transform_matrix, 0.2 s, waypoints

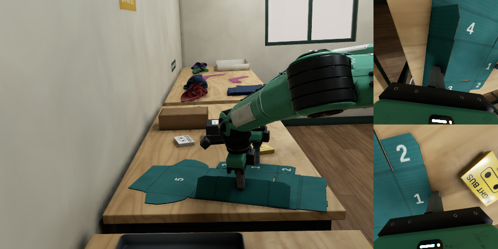R 603 -145 812, 0 0 -100, -2 -100 0, 0. L 601 161 856, -1 -25 -97, -1 -97 25, 0. Base. Camera 403 1151 1316, 33 -91 -26, -94 -32 -5
right matrix: 1.000 -0.016 0.004 0.603 -0.016 -1.000 -0.003 -0.145 0.004 0.003 -1.000 0.812; gripper: 0.000
left matrix: 1.000 -0.009 -0.005 0.601 -0.010 -0.969 -0.245 0.161 -0.003 0.245 -0.969 0.856; gripper: 0.000
base: 0.000 0.000 0.000

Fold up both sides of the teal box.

right matrix: 1.000 -0.012 -0.003 0.600 -0.012 -1.000 0.000 -0.143 -0.003 0.000 -1.000 0.808
left matrix: 1.000 -0.007 -0.008 0.600 -0.008 -0.975 -0.223 0.151 -0.006 0.223 -0.975 0.847
base: 0.000 0.000 0.001
